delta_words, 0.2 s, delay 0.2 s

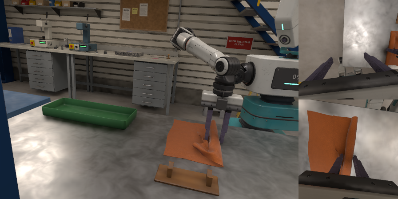R 259 335 655, 0 100 0, 96 0 -27, 41. L 603 114 572, 0 100 0, -100 0 5, 128. Base. Camera 354, 2 30 95, 100 -7 0

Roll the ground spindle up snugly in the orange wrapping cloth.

R up 10 tipaway 0 open 7 L right 0 B500500500
